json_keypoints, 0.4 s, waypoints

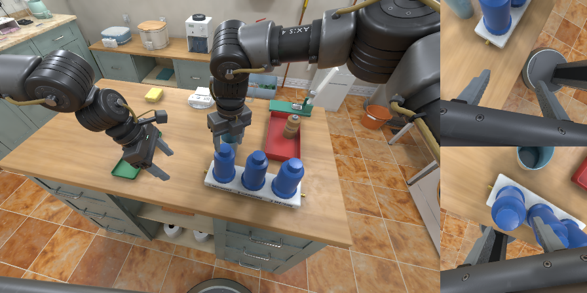R 517 16 204, 0 0 -100, 52 -85 0, 64. L 428 184 202, 5 -42 -91, -99 -13 0, 74. Base. Head 5 49. Camera 128 9 636, 65 6 -75, 9 -100 0
{"right": {"points": [516.7, 16.8, 324.4, 494.8, 51.9, 204.3, 538.3, -19.4, 204.5]}, "left": {"points": [421.9, 234.7, 310.9, 381.6, 178.2, 202.3, 475.0, 190.1, 202.2]}, "base": [0.0, 0.0, 0.000], "head": [0.086, 0.853]}

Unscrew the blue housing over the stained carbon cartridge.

{"right": {"points": [497.6, -74.3, 319.4, 481.7, -38.6, 199.2, 514.7, -111.0, 199.6]}, "left": {"points": [422.0, 233.5, 310.6, 381.7, 177.1, 202.0, 475.0, 189.2, 201.8]}}
